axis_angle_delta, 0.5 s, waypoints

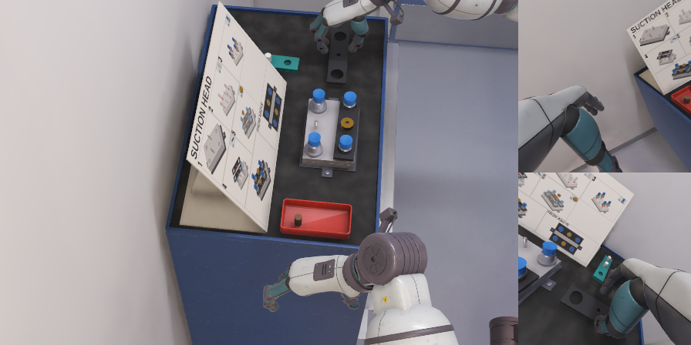R 648 -604 1020, 3 0 -100, 100 -4 3, 47, tips 21 25 153, 34 92 155, 9 92 154. L 682 123 1140, 0 0 -100, -100 0 0, 119, tips 22 14 152, 30 -130 154, 6 -130 154. Base. Camera 708 729 2489, 6 -54 -84, -100 -8 -2

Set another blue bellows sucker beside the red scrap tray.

right position: 3.2 13.3 5.4; rotation: -0.92 0.35 0.14 0.1; gripper: 3.4; thumb: 0.0 0.6 0.0; index: 0.0 -0.8 0.0; middle: 0.0 -0.8 0.0
left position: 0.0 0.1 0.0
base: 0.0 0.0 0.0
